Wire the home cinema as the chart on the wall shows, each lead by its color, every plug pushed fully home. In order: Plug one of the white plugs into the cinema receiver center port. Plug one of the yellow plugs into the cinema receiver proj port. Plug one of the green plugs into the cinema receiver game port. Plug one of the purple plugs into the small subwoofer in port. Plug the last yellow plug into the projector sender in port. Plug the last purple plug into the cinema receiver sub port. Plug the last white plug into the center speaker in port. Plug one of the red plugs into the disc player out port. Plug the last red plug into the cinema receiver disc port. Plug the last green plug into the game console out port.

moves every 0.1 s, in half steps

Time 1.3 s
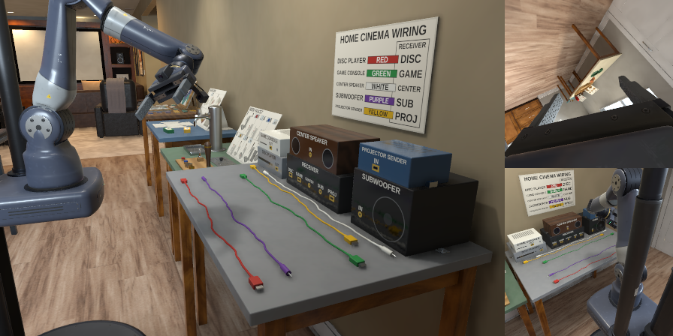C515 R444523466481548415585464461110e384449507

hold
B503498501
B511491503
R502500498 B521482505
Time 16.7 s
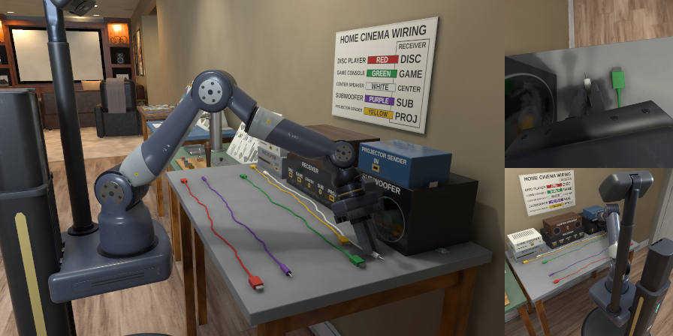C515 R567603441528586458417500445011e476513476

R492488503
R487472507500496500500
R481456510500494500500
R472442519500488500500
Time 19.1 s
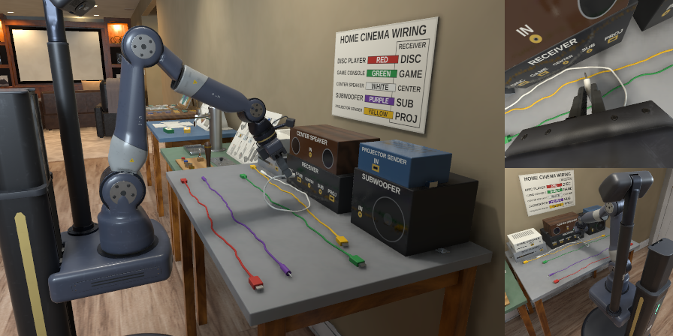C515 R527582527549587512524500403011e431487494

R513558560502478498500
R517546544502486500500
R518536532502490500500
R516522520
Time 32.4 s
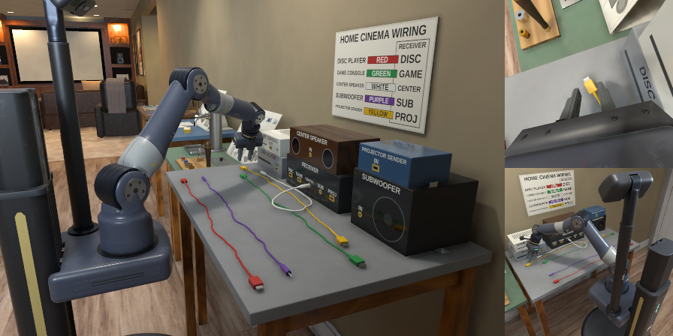C515 R490593626482587547593500536032e451512536

R497542508500478500500
R497542506500484500500
R496532504
R498518502502498500500
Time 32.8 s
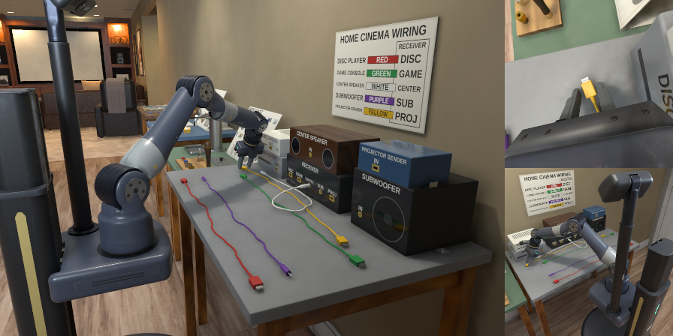C515 R489602628477587544589500546032e455517540

R498508500
hold
R498500498
R498500498500500500468
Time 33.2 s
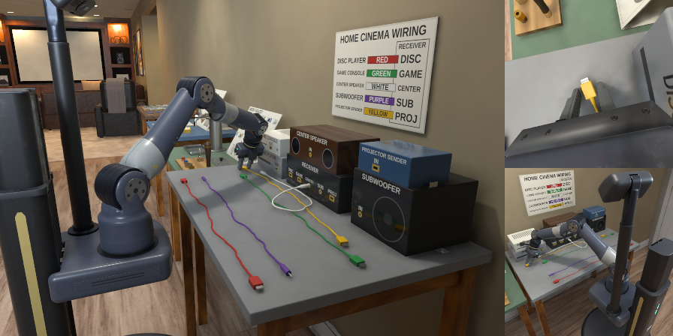C515 R489603628477586545588500547032e455518541

hold
R500500498
hold
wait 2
R500494496
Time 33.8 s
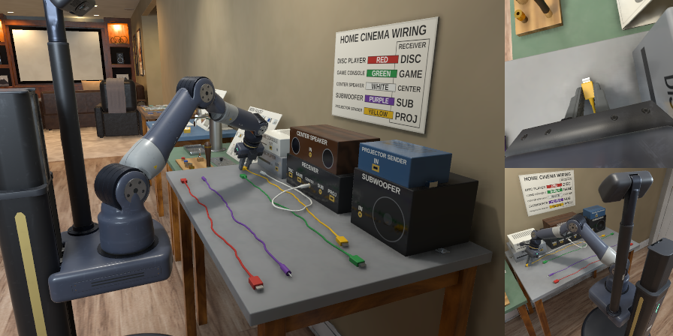C515 R489603628476586545588500547020e455518541

R499486492
R498470484500504500500
R497456475500508500500
R498440464500514500500
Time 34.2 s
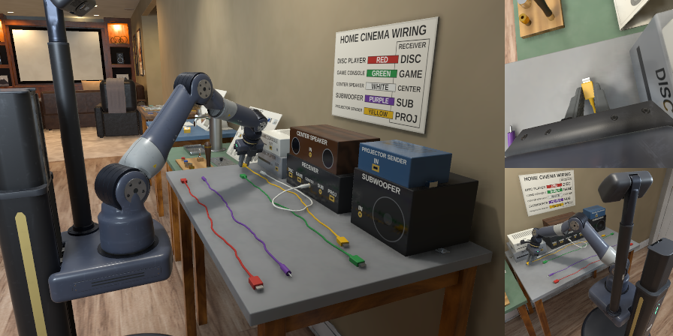C515 R489598625478586545590500544020e453514537

R502430452500520500500
R507422438500526500500
R510422429498530500500
R513426421498534500500
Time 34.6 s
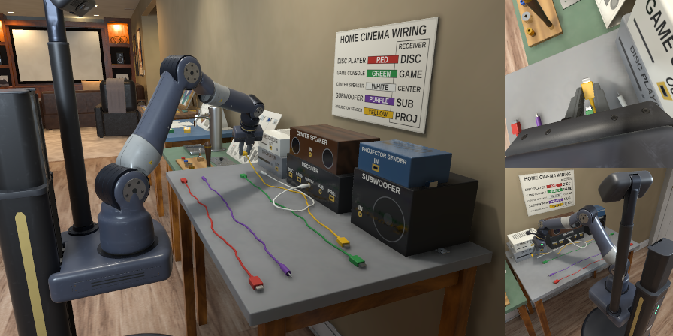C515 R490582613487586549596500526020e446501524

R516432415500534500500
R521444410500534500500
R523450404500536500500
R528462403500536500500
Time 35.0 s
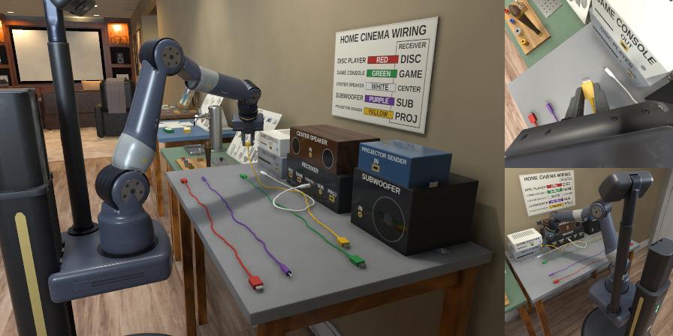C515 R495569594500586551600500500020e436491509

R530472401498534500500
R534480401498534500500
R536486398500536500500
R536494396500536500500
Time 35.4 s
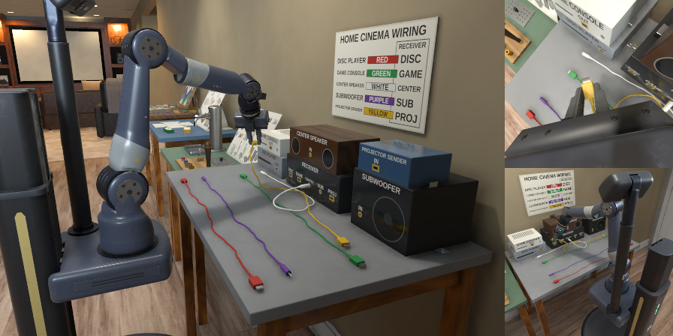C515 R501565575512586549597500477020e428487498

R536498398498534500500
R538502398498534500500
R540506398498536500500
R542510402500536500500
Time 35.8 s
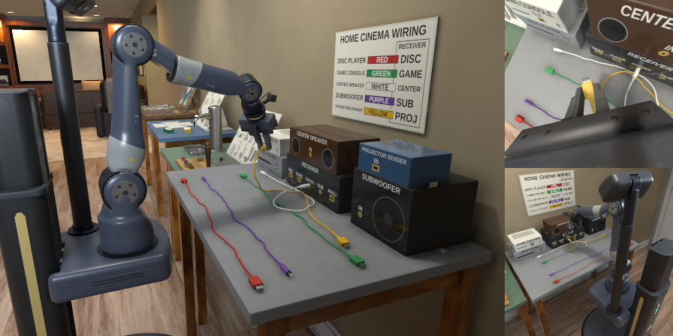C515 R511565550525586544586500450020e423486491

R546518401500536500500
R547526407498534500500
R547532409498536500500
R548542415498536500500
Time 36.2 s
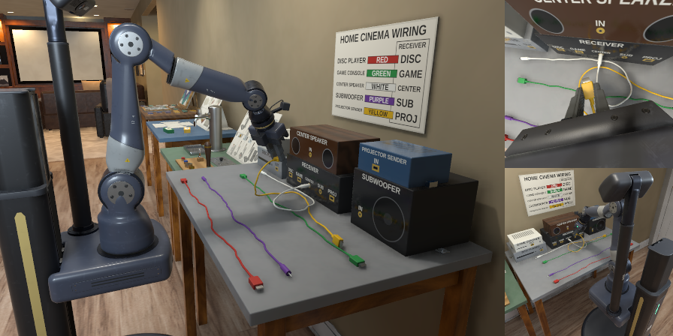C515 R521570530536586536570501429020e425486489

R552552419498536500500
R553558428500534500500
R552562434500532500500
R553562446498530498500
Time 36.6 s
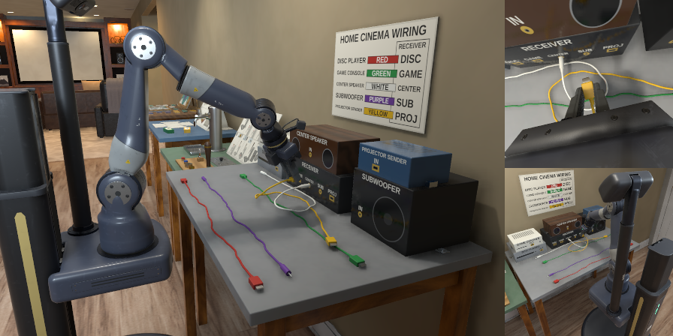C515 R532583514543587525549501413020e435488489

R551558460498524498500
R545546475500516500500
R538536484500510500500
R527522493
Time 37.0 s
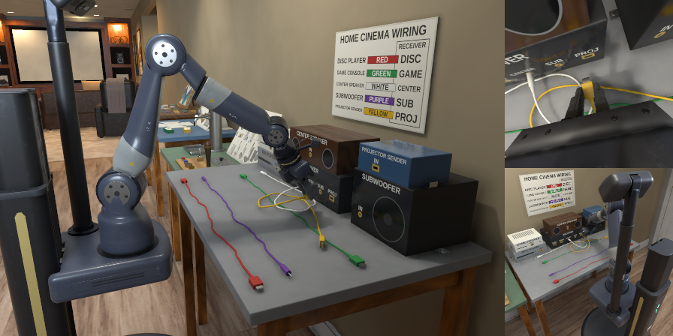C515 R542593507546587519537500407020e447492489

R516512498
hold
hold
hold
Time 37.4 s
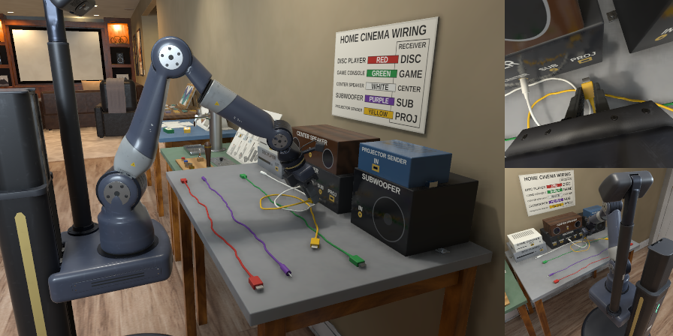C515 R545595507547586519537500407020e449493489

hold
hold
R498500502
hold
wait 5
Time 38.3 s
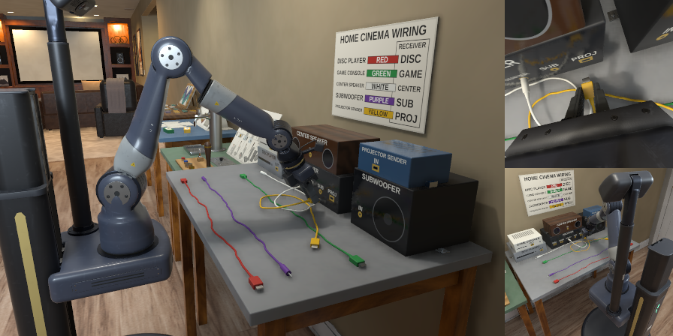C515 R544595507547586519537500407020e449493489

R508496499
R518496498
R526496499
R532496502
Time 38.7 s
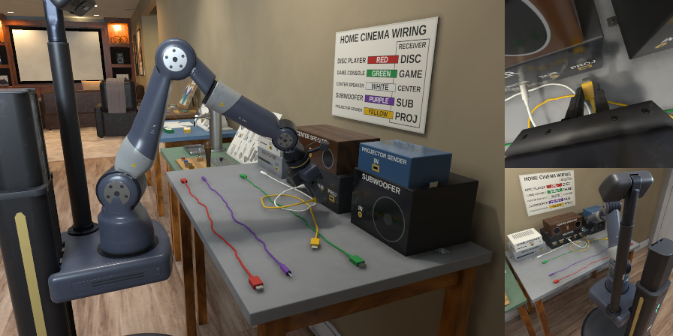C515 R549594507547587519537500407020e452494489

R530496505500502498500
R525498507
R521498509500500498500
R519498506
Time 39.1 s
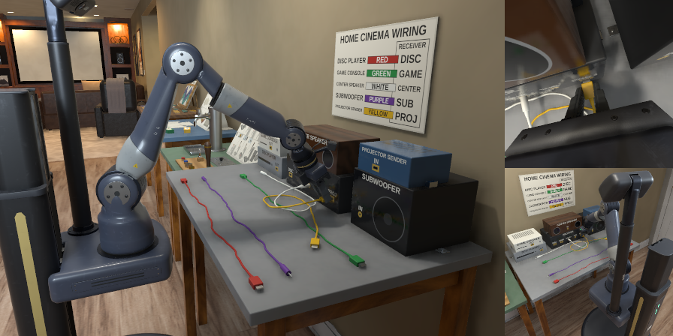C515 R554595509547587518536500407020e456497490

R519496506
R519496506
R515496506503500494500
hold
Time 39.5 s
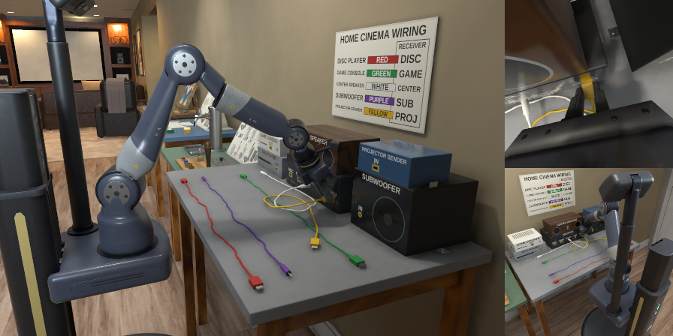C515 R555595509546587519536501407020e457498490

hold
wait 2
R502496500
R496496498
R494496497
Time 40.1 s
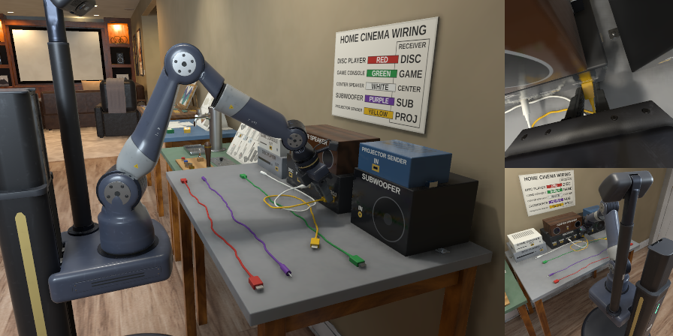C515 R555595509548586519536500407020e457497490

hold
hold
R496496500498500500513
hold
hold
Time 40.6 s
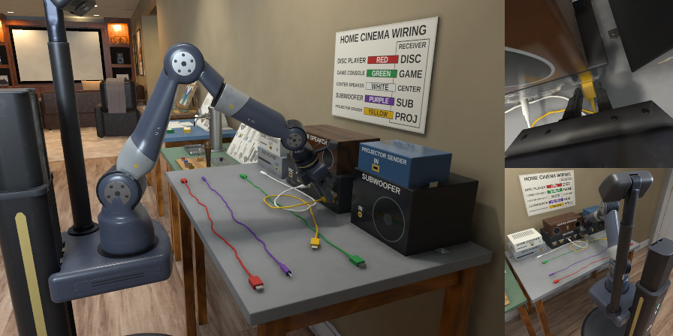C515 R555594509548586518536500407026e456497490

R496498498
hold
hold
hold
R496492498
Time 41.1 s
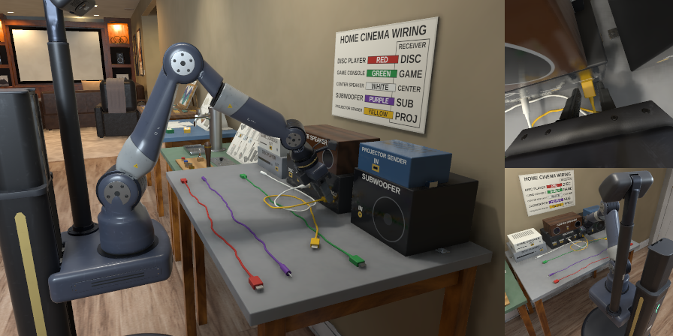C515 R554594509548586518536500407033e456497490

R491486495
R483478490502502500500
R476474483502506500500
R469468472500512500500
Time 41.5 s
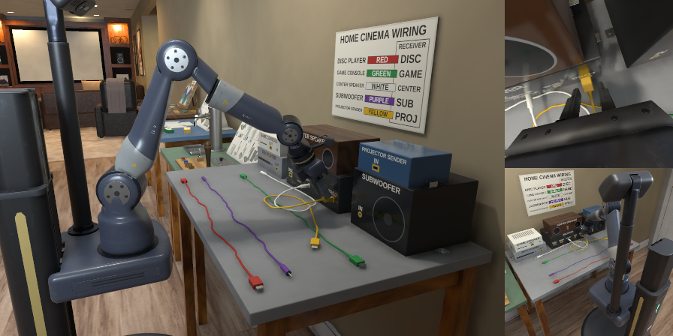C515 R551590507548586518534500406033e451494489

R464468462498518502500
R463476451500526502500
R465484441500534500500
R470488434500536500500
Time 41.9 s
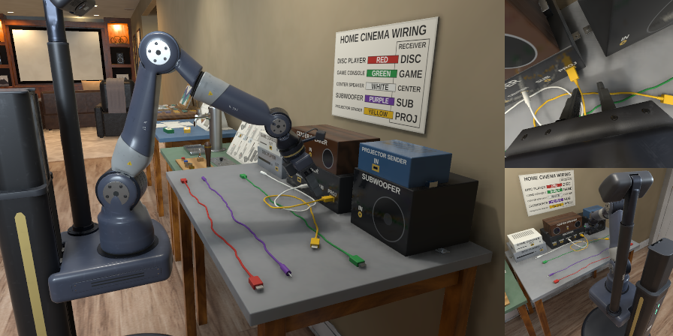C515 R544585497550586509516500401033e442490487

R474490428500538500500
R484496428500540500500
R492498429498538502500
R502500428498538502500
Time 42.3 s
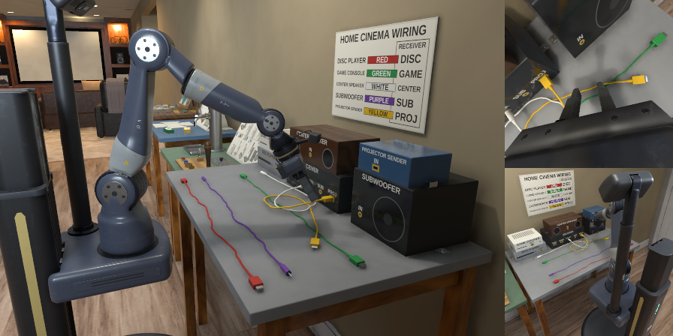C515 R540584481550586494488500401033e438489485

R511500425500540500500
R519504428500538500500
R525504428500538500500
R526506431500538500500
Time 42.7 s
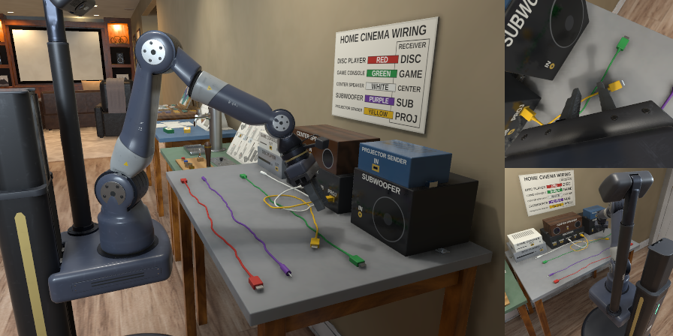C515 R544585466546586480460501408033e444491483

R529506429500540500500
R528508433498538500500
R528510433498538500500
R526514433500538500500
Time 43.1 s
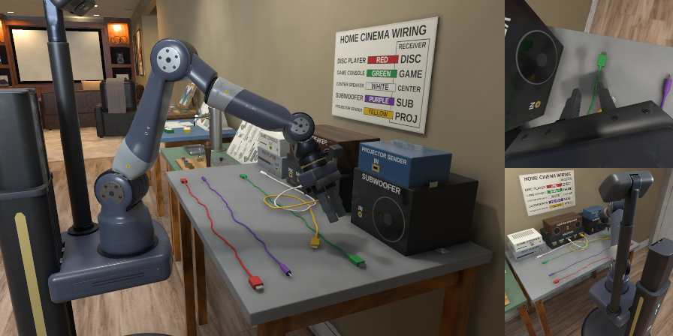C515 R551587451538586468435500424033e454496480

R522514434500536500500
R516514446500530500500
R511512459500524500500
R507508471498516500500
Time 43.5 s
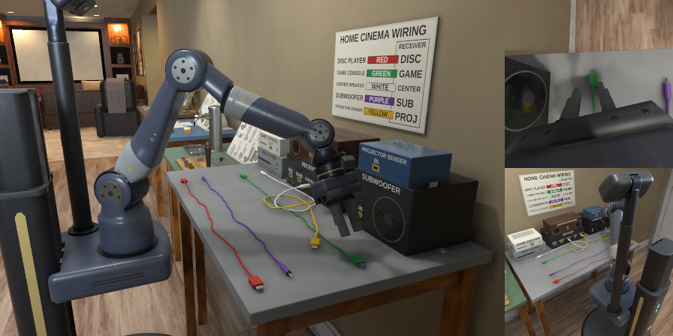C515 R555590439529587460419500441033e462501476

R504506480498510500500
R499502490500506500500
hold
hold
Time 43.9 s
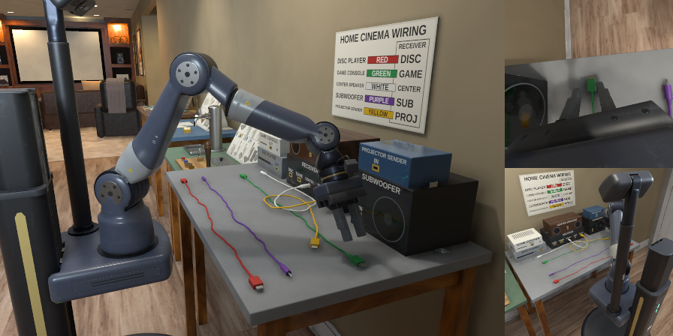C515 R555591436527587458416500446033e464503475

hold
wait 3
R498498504500502500500
R495498507500506500500
R491496511500512500500
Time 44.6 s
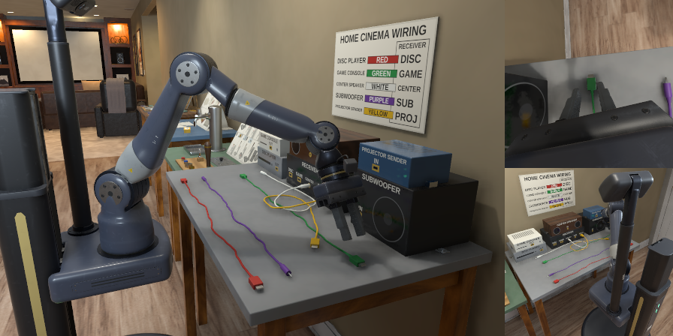C515 R555591437526587458415500447033e464503475

R486494514500518500500
R482494520500524500500
R477494523500528500500
R474494529502532500500
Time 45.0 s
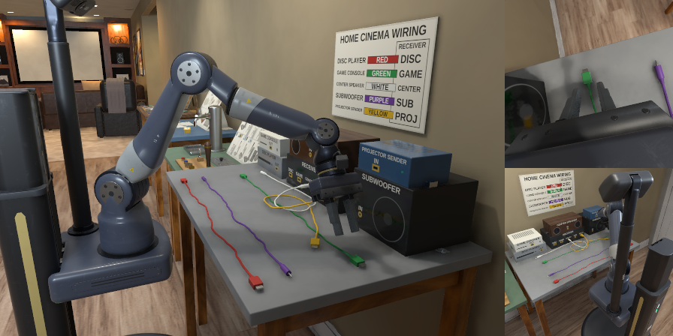C515 R552590440520587454408500460033e464502478

R472496531502534500500
R472498531500534500500
R472500531500534502500
R472500531502536502500
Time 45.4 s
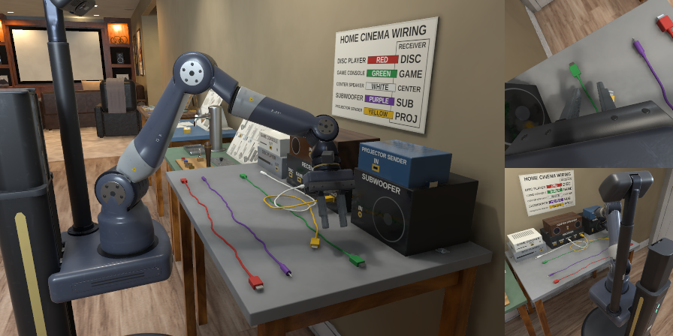C515 R546589447507587451401500487033e465503481

R474502529502534500500
R475502527500532500500
R477504527500530500500
R479504522502526500500
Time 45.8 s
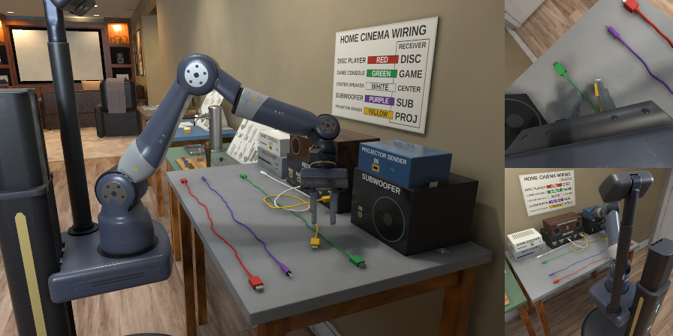C515 R541590453496587451400500509033e466504484

R484504516502520500500
R489502511500514500500
R493502507500508500500
hold
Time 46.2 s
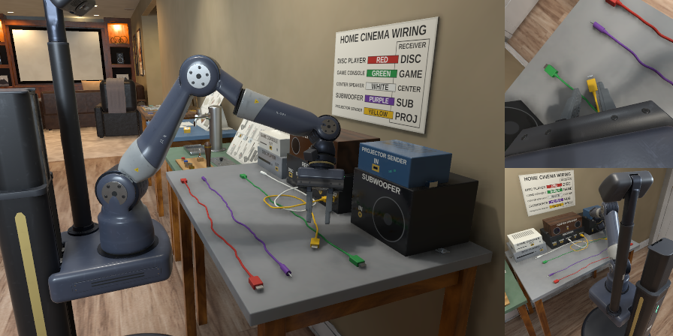C515 R538591456489588453403500522033e467504485

hold
R498498500
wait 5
R496510498500504500500
R495524495500506500500
